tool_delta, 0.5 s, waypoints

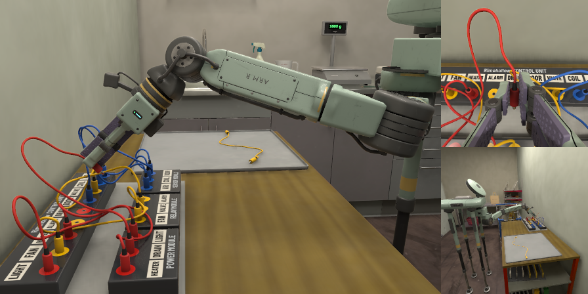R -230 206 678, -71 70 -7, -10 0 100, 12. Base. Camera 357, 0 27 96, 100 0 0

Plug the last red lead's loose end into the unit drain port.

R486500574500500500499 B500500500
